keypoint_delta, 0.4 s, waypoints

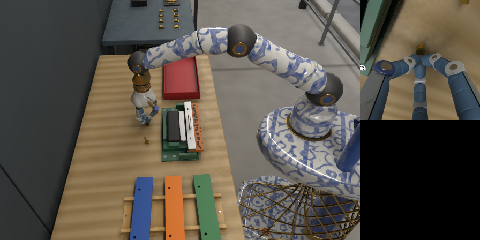R -140 803 804, 0 100 -4, -100 -1 -8, 0, tips 0 -7 147, 7 5 147, -5 3 146. Base. Camera 822, -1 71 71, 100 1 0

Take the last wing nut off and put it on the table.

R500501500505499500496499500t500498500i501501500m499501500 B500500500
